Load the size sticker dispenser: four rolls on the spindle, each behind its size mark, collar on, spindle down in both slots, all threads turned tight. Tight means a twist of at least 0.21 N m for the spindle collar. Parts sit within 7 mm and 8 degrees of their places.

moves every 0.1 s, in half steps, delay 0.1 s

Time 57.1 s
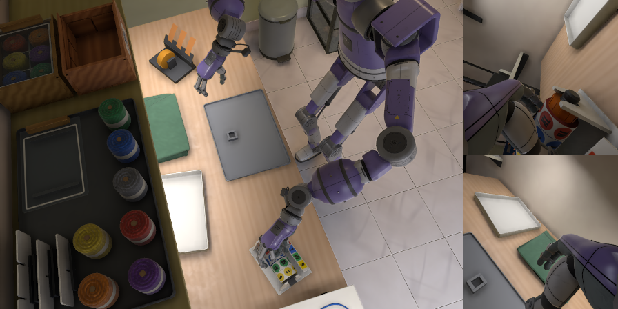C562 R462765451500600499419499442059t515510624i523584625m506584625r490541566e476712542 L511799313509586450583521551072t515497624i524410625m507410626r490460566e591729369

L499426502
L500412503
L501416506
L499426504
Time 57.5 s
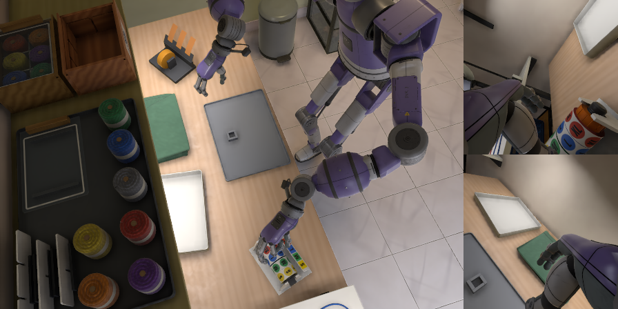C562 R462765451500600499419499442059t515510624i523584625m506584625r490541566e476712542 L511780314509586450583521551072t515497624i524410625m507410626r490460566e597721367

L498446503e504474495
L499466502
L500482500
L500494500
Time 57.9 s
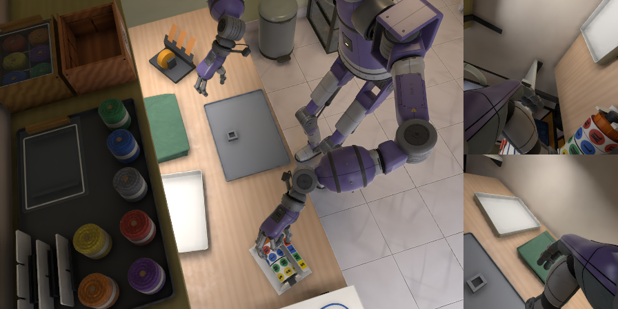C562 R462765451500600499419499442059t515510624i523584625m506584625r490541566e476712542 L511772314509586450583521551072t515497624i524410625m507410626r490460566e598717366

L500498500
hold
hold
hold
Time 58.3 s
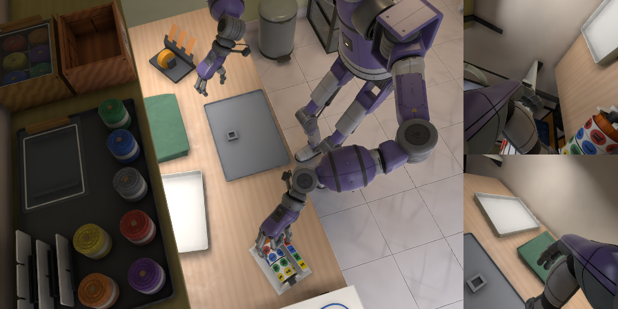C562 R462765451500600499419499442059t515510624i523584625m506584625r490541566e476712542 L511772314509586450583521551072t515497624i524410625m507410626r490460566e598717366

hold
hold
hold
hold
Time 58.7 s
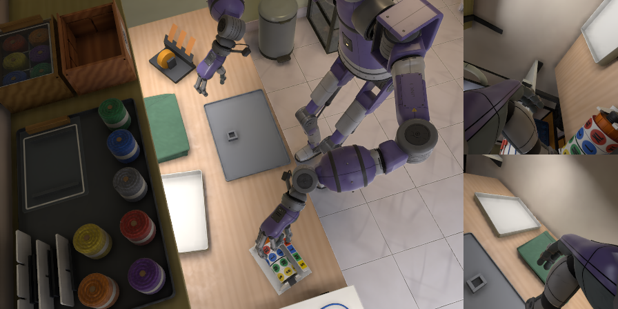C562 R462765451500600499419499442059t515510624i523584625m506584625r490541566e476712542 L511772314509586450583521551072t515497624i524410625m507410626r490460566e598717366

done
